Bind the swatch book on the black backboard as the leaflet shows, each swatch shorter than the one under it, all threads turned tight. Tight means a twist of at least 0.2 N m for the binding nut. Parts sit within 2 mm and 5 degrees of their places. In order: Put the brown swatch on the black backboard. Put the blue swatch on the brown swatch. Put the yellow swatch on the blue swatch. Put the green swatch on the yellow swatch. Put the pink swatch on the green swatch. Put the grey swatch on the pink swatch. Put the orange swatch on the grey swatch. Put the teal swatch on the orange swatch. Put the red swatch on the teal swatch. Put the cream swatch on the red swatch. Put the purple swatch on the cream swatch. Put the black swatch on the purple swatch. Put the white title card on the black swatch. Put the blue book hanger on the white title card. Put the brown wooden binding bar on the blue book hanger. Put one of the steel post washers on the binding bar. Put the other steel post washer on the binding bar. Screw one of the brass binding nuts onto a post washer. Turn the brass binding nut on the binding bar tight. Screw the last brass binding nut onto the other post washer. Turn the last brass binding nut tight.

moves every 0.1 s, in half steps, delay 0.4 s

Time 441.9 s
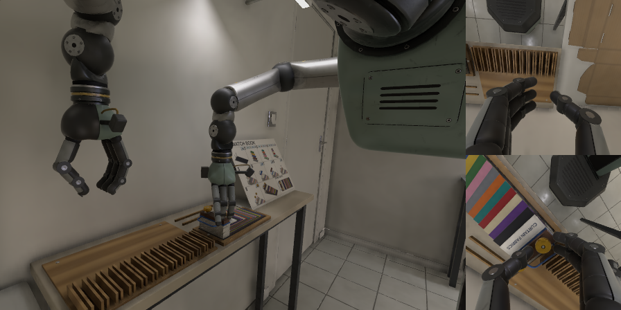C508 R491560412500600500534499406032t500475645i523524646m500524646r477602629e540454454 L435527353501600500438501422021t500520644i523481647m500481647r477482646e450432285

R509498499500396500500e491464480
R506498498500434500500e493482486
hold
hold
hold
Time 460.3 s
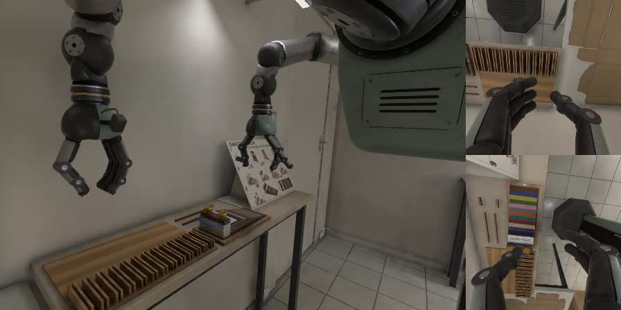C508 R519526424500600500588500453069t500456645i523543647m500543647r477600631e570425469 L435527353501600500438501422021t500520644i523481647m500481647r477482646e451432285

hold
hold
hold
hold
hold
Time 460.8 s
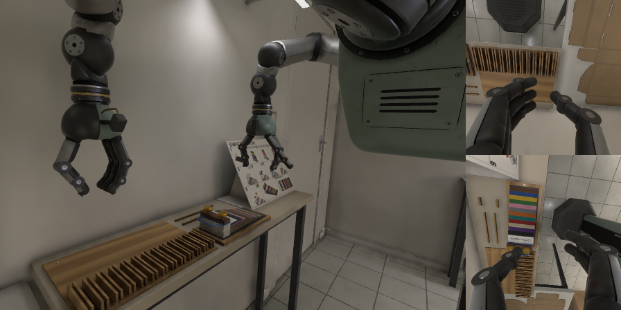C508 R519526424500600500588500453069t500456645i523543647m500543647r477600631e570425469 L435527353501600500438501422021t500520644i523481647m500481647r477482646e451432285

done
